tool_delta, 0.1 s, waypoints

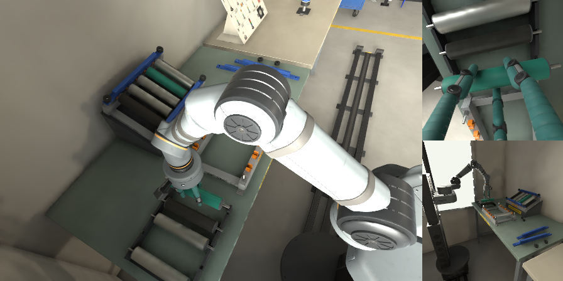R -123 691 305, 0 100 0, -100 0 -4, 56. Base. Camera 799, -8 80 60, 100 10 0

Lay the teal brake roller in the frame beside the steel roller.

R414449501499500499492 B500500500
